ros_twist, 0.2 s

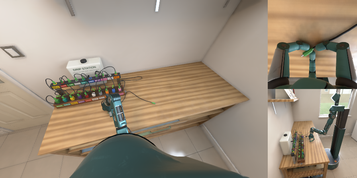R 477 86 -1, 1 -1 -100, -48 -88 0, 18, tips 0 -18 137, 17 10 134, -13 7 137. Base. Camera 103 -19 709, 62 -15 -77, -24 -97 0

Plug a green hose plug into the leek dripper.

twist: {linear: {x: 0.000, y: 0.000, z: 0.000}, angular: {x: 0.00, y: 0.00, z: 0.00}}
gripper: {position: 0.000}
thumb: {thumb_x: 0.000, thumb_y: 0.049, thumb_z: -0.030}
index: {index_x: -0.061, index_y: -0.032, index_z: -0.041}
middle: {middle_x: 0.047, middle_y: -0.028, middle_z: -0.048}
cmd_vel: {linear: {x: 0.000, y: 0.000}, angular: {z: 0.00}}
